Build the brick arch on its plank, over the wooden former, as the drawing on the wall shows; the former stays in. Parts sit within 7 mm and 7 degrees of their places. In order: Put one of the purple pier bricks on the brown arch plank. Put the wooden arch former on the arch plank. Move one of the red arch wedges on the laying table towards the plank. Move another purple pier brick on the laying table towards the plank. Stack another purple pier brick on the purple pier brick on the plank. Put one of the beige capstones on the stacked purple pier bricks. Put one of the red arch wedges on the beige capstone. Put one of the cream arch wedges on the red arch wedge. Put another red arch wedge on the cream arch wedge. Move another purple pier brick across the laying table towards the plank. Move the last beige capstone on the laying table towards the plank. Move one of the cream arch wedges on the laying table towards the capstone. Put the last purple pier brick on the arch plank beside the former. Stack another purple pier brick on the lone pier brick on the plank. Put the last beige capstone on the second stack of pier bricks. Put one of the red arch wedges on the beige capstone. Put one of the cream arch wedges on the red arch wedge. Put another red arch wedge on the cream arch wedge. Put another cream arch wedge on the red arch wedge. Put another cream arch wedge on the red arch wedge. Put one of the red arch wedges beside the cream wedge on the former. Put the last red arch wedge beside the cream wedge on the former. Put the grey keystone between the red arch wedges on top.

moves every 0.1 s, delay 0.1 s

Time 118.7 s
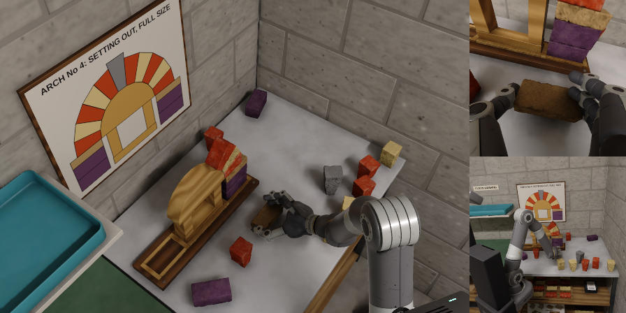C550 R523827459428548549550487586086t500439676i530544678m500548678r470568678e578707377

R501499500
hold
R502499500
hold
hold
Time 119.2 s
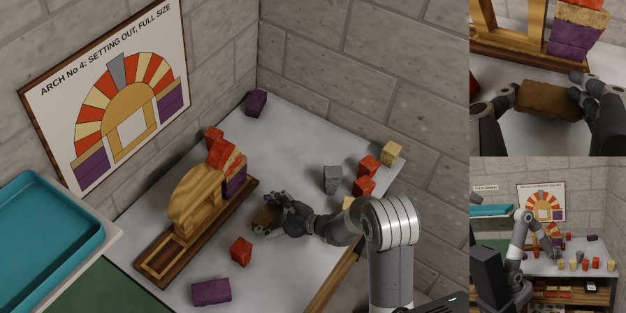C550 R524827459428548549550487586086t500439676i530544678m500548678r470568678e578707377

hold
R500503500
R499507500
R499509500
R500508499
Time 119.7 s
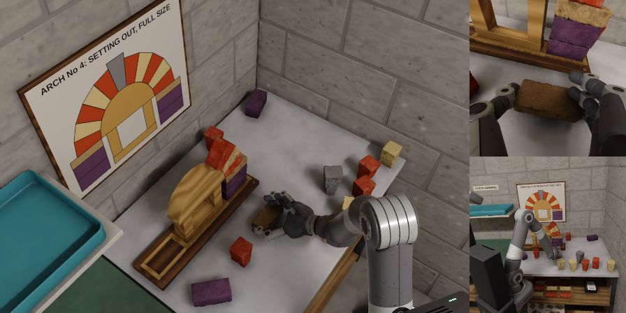C550 R523829459428548549550487586086t500439676i530544678m500548678r470568678e577708380

R501506499
R501505499t500511500m500499500r500483501
R500503500t500504500r500494500
R500503500499500500500t500499500i500501500m500501500r500501500
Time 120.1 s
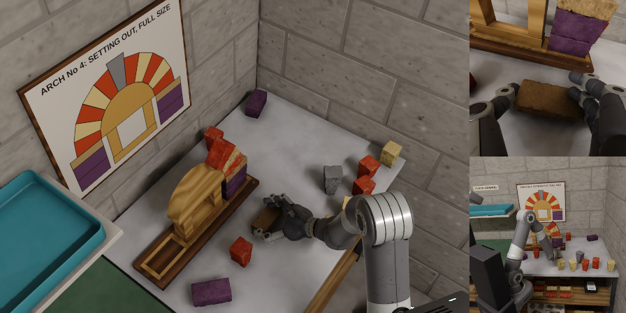C550 R523832459428548550550486586086t500438676i530544678m500548678r470568678e576709382

Rt500498500i500503500m500503500r500502500
Rt500497500i500504500m500505500r500503500
Rt500496500i500505500m500507500r500504500
Rt500489500i500520500m500524500r500511500
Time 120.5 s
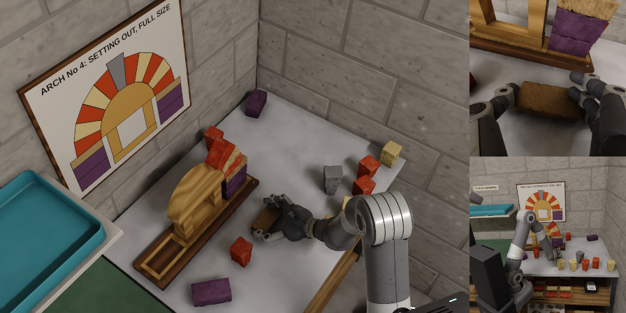C550 R523832459428548550550487586090t500435676i530548678m500548677r470572678e576709382

Rt500488500i500523500m500528499r500510501
Ri500521500m500526498r500507500
Rm500510499r500501500
Rm500500501r500496500
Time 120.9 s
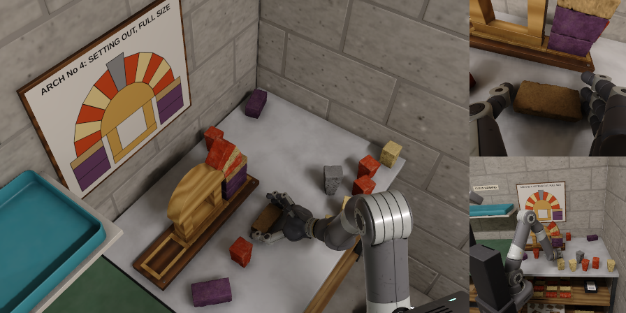C550 R524832459428548549550487586129t500425676i530571679m500577677r470582678e576710382

Rt500499500m500496501r500494500
R501495499t500499500r500494500
R502487498t500500499r500496500
R504483497499500498500t500501500
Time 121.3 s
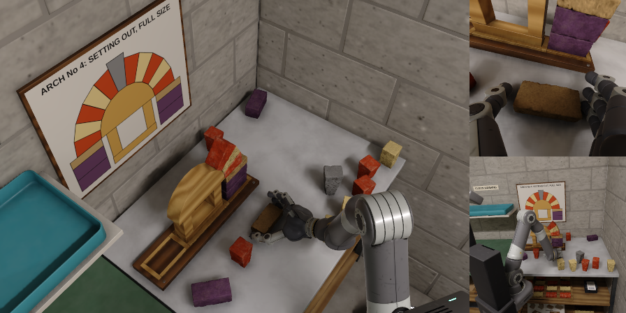C550 R524830459428548549550488586127t500424676i530573678m500574678r470575678e577708380

R505482497498500494500
R506484497496500489500
R509486496494500485500
R510489497494501484500
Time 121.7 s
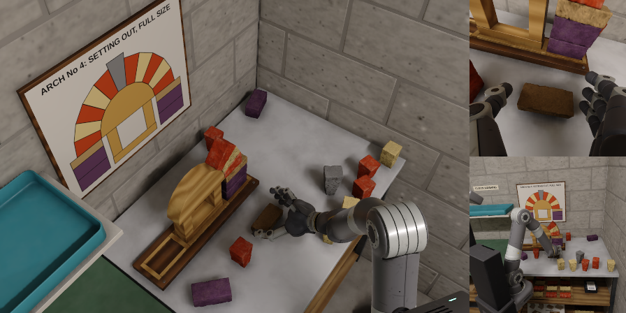C550 R526824457434559547548486586126t500424676i530573678m500574678r470574678e581702366

R510491498495501485500
R509493498495500486500t500503500i500498499m500496500r500497500
R508494499495500488500t500511500i500489499m500487500r500488500
R508495499496501489500t500511500i500489500m500487500r500488500
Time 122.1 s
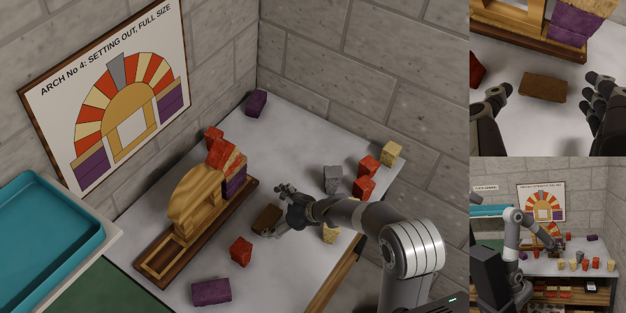C550 R532820456450576541545482587118t500428676i530569678m500569678r470570678e583700357

R507495498496500489500t500509500i500487500m500487500r500488500e496498491
R508495498495500488500t500506500i500487500m500487500r500488500e494498493
R508496498495500488500t500505500i500488500m500487500r500488500e494499495
R509496498495501488500t500506500i500488500m500487500r500488500e493500496
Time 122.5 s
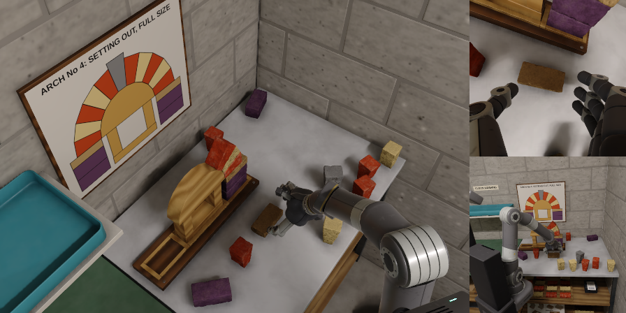C550 R535818455462585537542480588095t500436676i530555678m500554678r470556678e581699354

R510495497494500486500t500509500i500495500m500495500r500490500e491501497
R511495498494500484500t500510500i500495500m500495500r500495500
R513495498493500483500t500510500i500496500r500496500
R514495497493500482500t500511500
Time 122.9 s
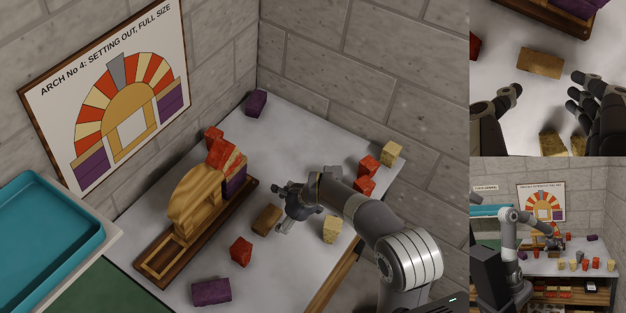C550 R541815454484595529538479590075t500446676i530546678m500545678r470545678e578699353

R513494497493500482500t500503500m500497500r500496500
R513494497492501482500m500500501r500499500
R513495497492501482500t500503500i500499500m500499500r500499500
R512496497492500482500t500510499i500495500m500496500r500496500
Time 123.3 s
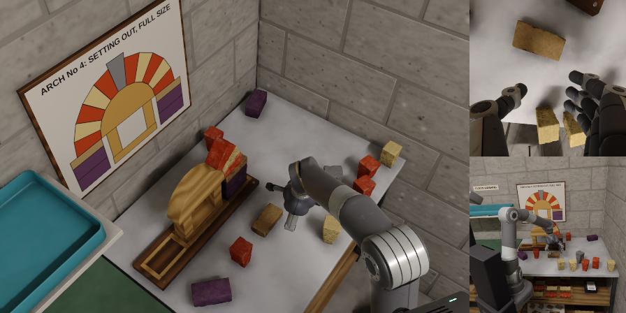C550 R547813453507598520533479592070t500450676i530544678m500543678r470543678e570701356

R512496496492500482500t500503500i500499500m500501500r500501500
R512496496491500482500m500501500
R513496497491500482500t500498500m500502500
R513497497492500483500i500501500
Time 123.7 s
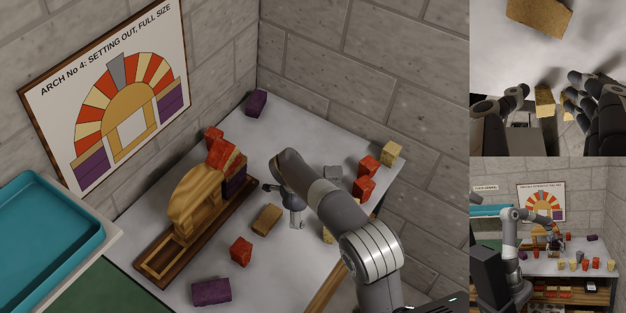C550 R553810452533594509528481594065t500455676i530543678m500543678r470543678e560705361

R513497496492500483500
R512497496491500483500
R512498497491500483500
R513498497492500482500
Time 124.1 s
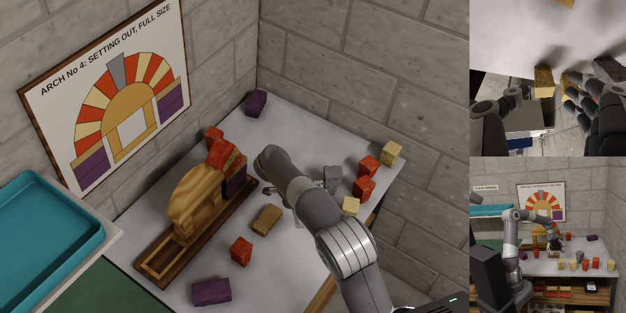C550 R560808450558581497523487596066t500454676i530543678m500543678r470544678e549711367

R513498497492500483500
R512499497492501485500
R511501498494501487500
R509502499495500490500
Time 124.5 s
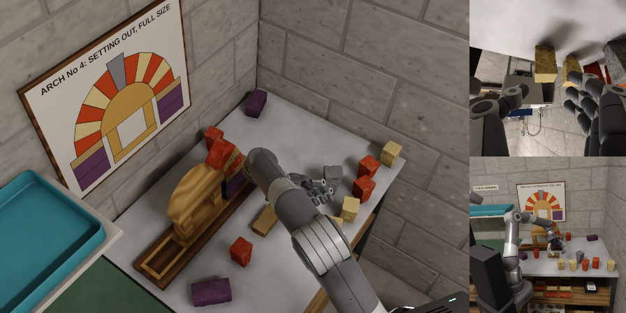C550 R565807449573567489522492597066t500454676i530543678m500543678r470544678e540719371

R505502498497500494500
R502501499
hold
hold
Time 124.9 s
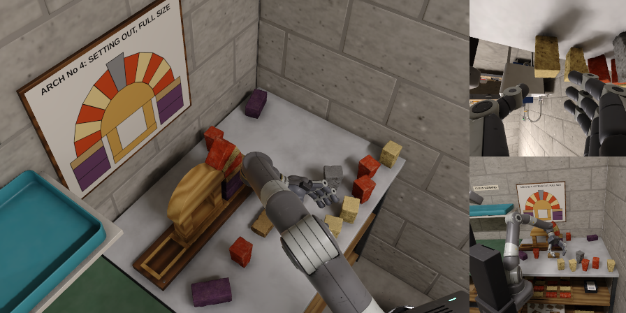C550 R567807448578561487521494598066t500454676i530543678m500543678r470544678e538721373

R504510499
R508521498
R511529497e492508506
R511532496500500500500e492509507
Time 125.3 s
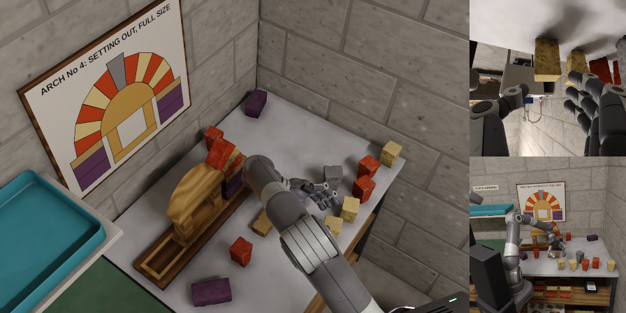C550 R569813448578561487521494597066t500454676i530543678m500543678r470544678e536723374

R510529496500500500500
R509525497t500504500i500496500m500496500r500496500
R507518498t500512500i500488500m500488500r500488500
R505513498t500512500i500488500m500488500r500488500
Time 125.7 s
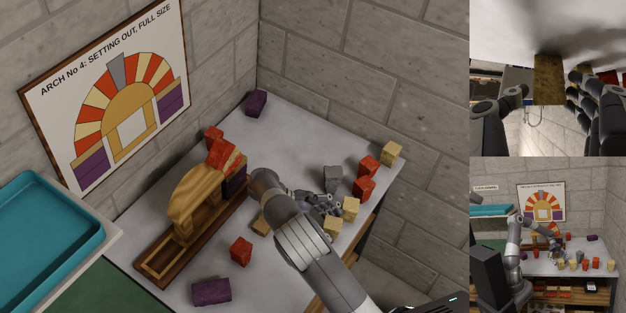C550 R574827446579560486522494597058t500458676i530539678m500539678r470539678e534726377

Rt500507500i500495500m500495500r500494500
Rt500503499m500499499r500500499
R500501500t500511497i500496499m500496499r500496499
Rt500520494i500491497m500490497r500491497
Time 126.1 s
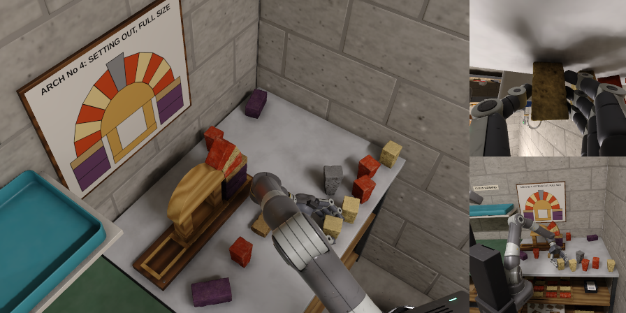C550 R575828446578561486522494597047t500464675i530535678m500534678r470534678e534727378

R500499500t500520494i500490497r500490498
R500491500t500521494i500487497m500487497r500488497
R499482499t500521494r500488498
R489478494500497500500
R476479489500493500500m500488498
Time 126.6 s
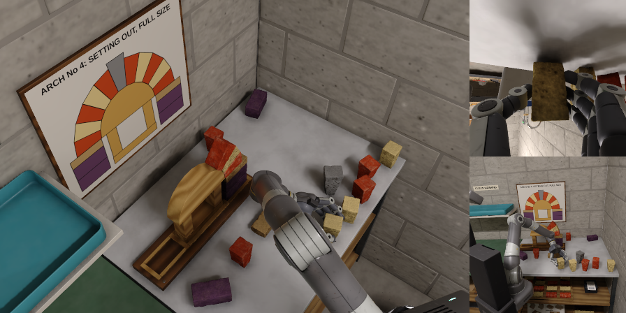C550 R574823446578561487521494598046t500464675i530534678m500534677r470534678e535723374

R467486484500490500500
R465495482500490500500
R475506488500493499500
R487513494499496499500
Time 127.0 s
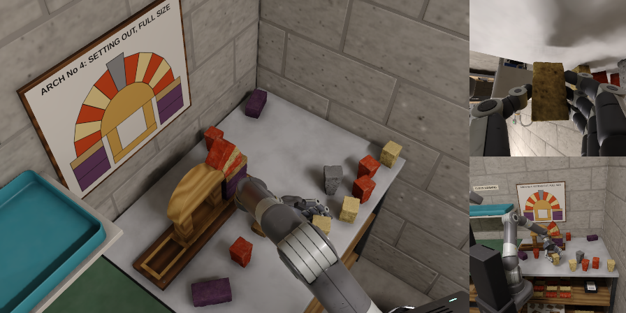C550 R560819439579561499507494600046t500464675i530534678m500534678r470534678e534720365

R496510498
hold
hold
hold
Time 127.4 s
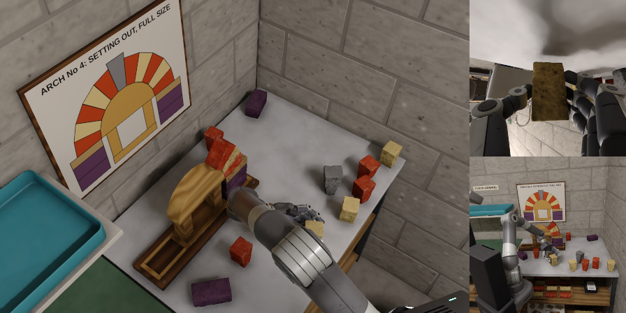C550 R558823438580560500505495600046t500464675i530534678m500534678r470534678e533721366

R500504500
R500508500
R499509500
R499508500
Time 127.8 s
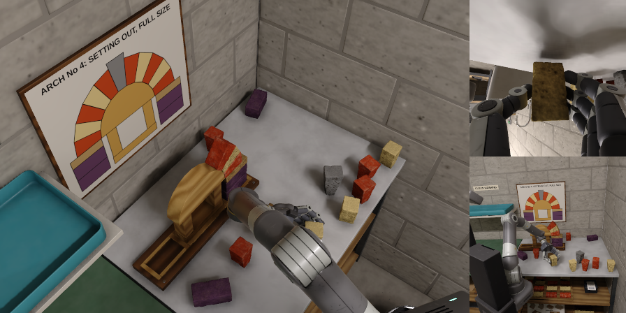C550 R558826438580560499505495600046t500464675i530534678m500534678r470534678e532723367

R500506500
R501505500t500516496i500491498m500491498r500491498
R500503500t500506499i500497500m500497500r500497500
R500501500t500499500i500501500m500501500r500501500
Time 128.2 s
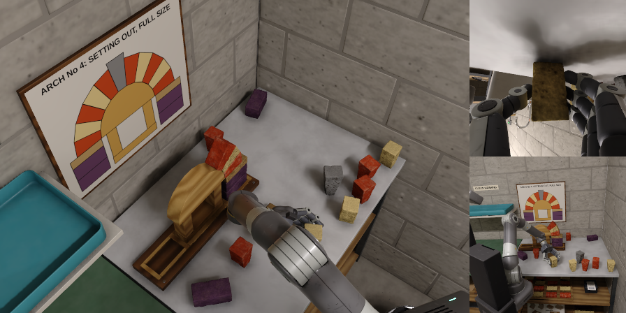C550 R558828438580560499505495600047t500464675i530534678m500534678r470534678e531724367

Rt500498500i500502500m500502500r500502500
Rt500497500i500503500m500503500r500504500
Rt500497500i500504500m500504500r500504500
Rt500492500i500507500m500508500r500508500
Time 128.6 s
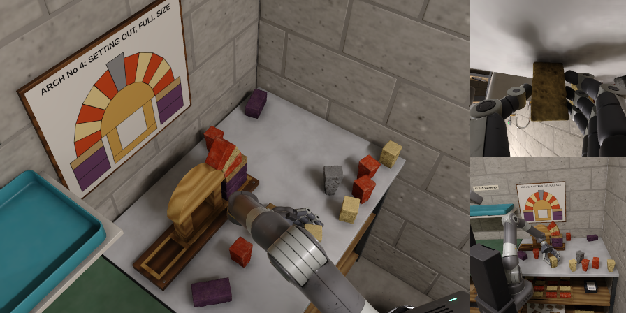C550 R558828438580560500505495600053t500460676i530537678m500537678r470537678e531724367

Rt500494500
hold
Ri500502500
R499495500
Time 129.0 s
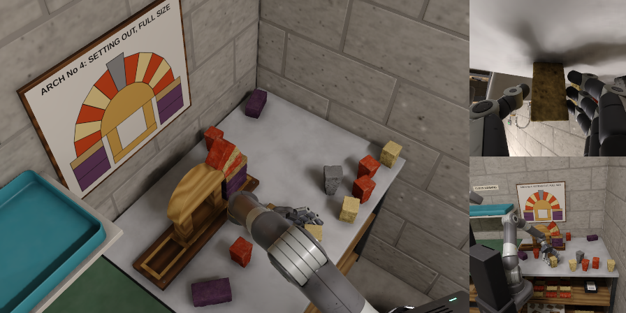C550 R558828438580560500505495600065t500455675i530543678m500543678r470543678e531724368

R497488500
R496479500
R494472500
R492466501
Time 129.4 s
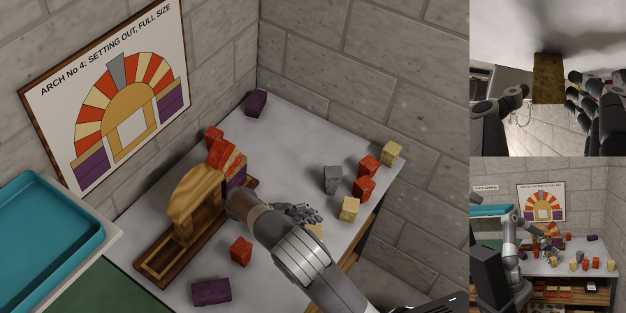C550 R556818438579561500505495600066t500455675i530543678m500543678r470544678e534720365

R489464502499501500500
R486471502497502500500
R483482502495503500500
R487492502496503500500
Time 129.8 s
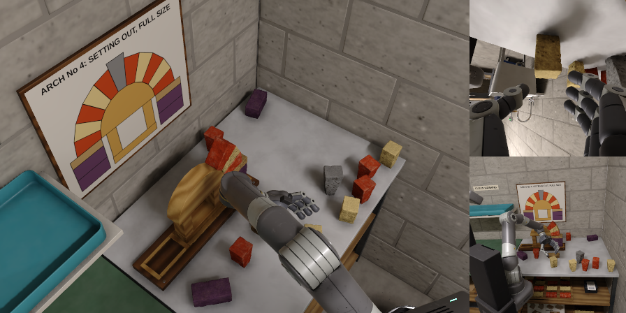C550 R550807439579561495507498600066t500455675i530543678m500544678r470544678e535719364

hold
hold
hold
R504510500
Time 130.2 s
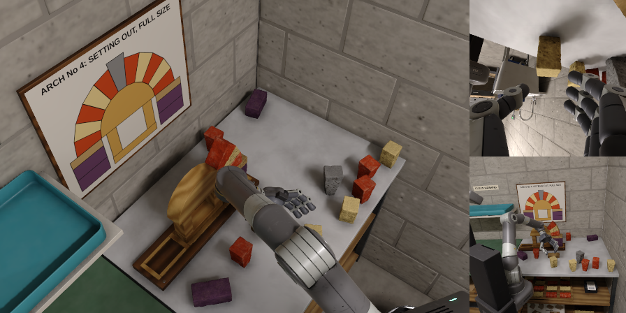C550 R549807439579561494508500600066t500455675i530543678m500544678r470544678e534720365

R508521499500501500500
R511529499500502500500
R512532499500502500500
R512530499500502500500
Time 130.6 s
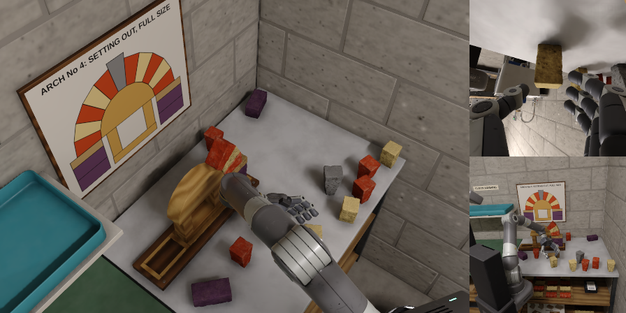C550 R554820439579561491511500599066t500455675i530543678m500544678r470544678e532723368

R510525499t500504500i500496500m500496500r500496500
R507519499500501501500t500512500i500488500m500488500r500488500
R505512499m500488500r500488500
R503506500t500507500i500495500m500494500r500494500
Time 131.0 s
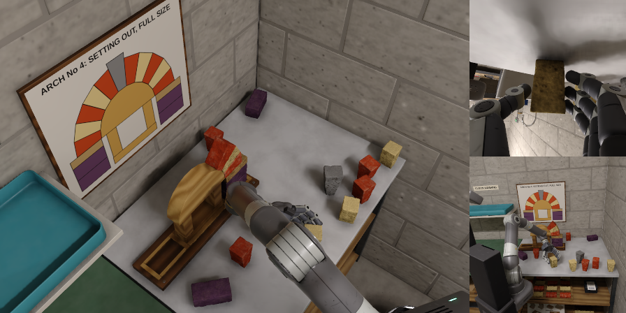C550 R557827439579561490513500599049t500463676i530534678m500534678r470534678e530726371

Rt500504499m500499499r500499499
R500501499500500500500t500512497i500495499m500496499r500496499
Rt500520494i500491498m500491498r500491498
R500499500t500520494i500490497
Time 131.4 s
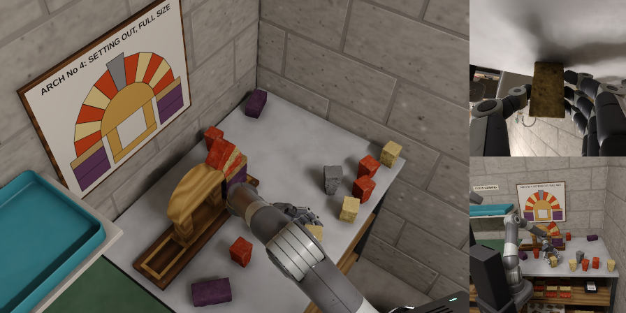C550 R557827438579561490513500599047t500464675i530535678m500534678r470534678e530726371

R500492501t500522494i500487497m500488497r500488497
R501484500
R503482497500496501500m500487497
R505483494500490501500
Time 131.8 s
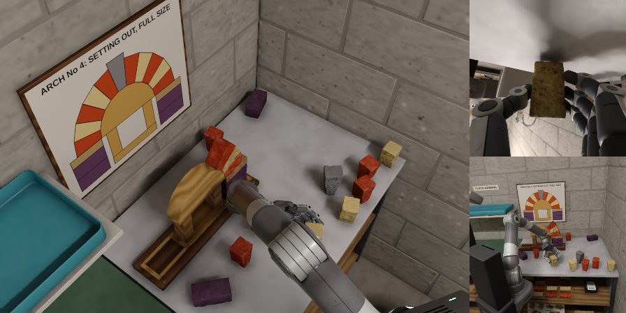C550 R558822438578562494508500600046t500465675i530534678m500534678r470534678e533722369

R507487489500486501500
R508491485500484500500
R506496484500484499500
R503500487500486499500
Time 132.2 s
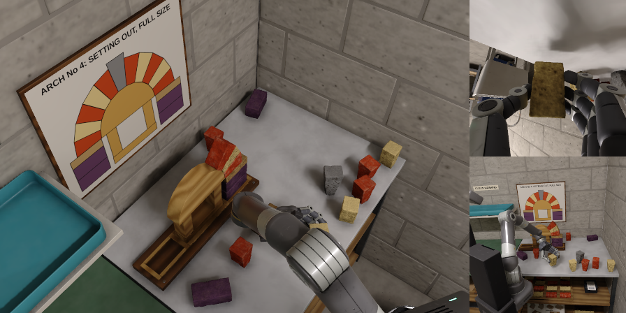C550 R561819432578562513484500599046t500465675i530534678m500534678r470534678e542713358

R501506492500491499500
R500510496500496499500
R500507498
R500502499
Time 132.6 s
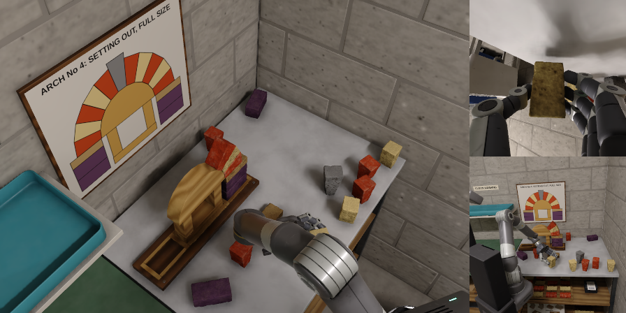C550 R561822430578561517478500598046t500465675i530534678m500534678r470534678e542712356

hold
hold
R499502500
R499506500500499500500
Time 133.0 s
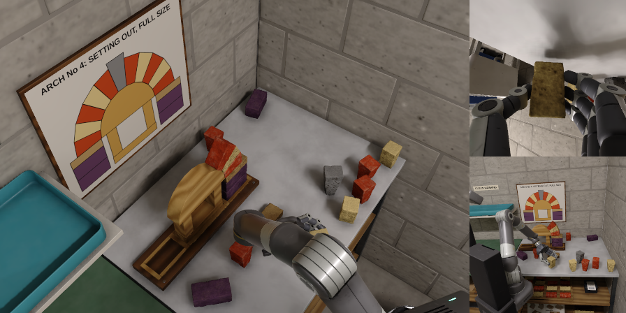C550 R561823430577561517478500598046t500465675i530534678m500534678r470534678e542712356

R499508500
R500509500
R500507500
R500505500t500516496i500490498m500491498r500491498
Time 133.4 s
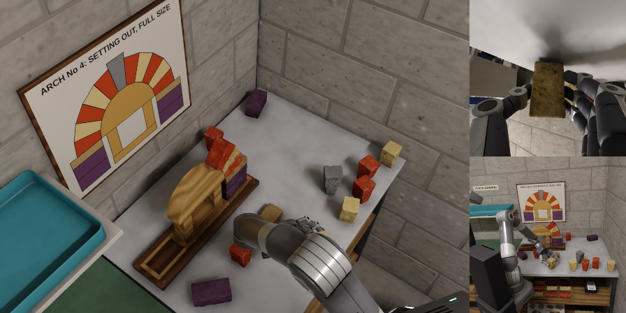C550 R561827431577561518477500597046t500465675i530534678m500534678r470534678e540714357

Rt500505499i500497500m500497500r500497500
R500501500t500499500i500501500m500501500r500501500
Rt500498500i500502500m500502500r500502500
Rt500497500i500503500m500503500r500504500
Rt500497500i500504500m500504500r500504500
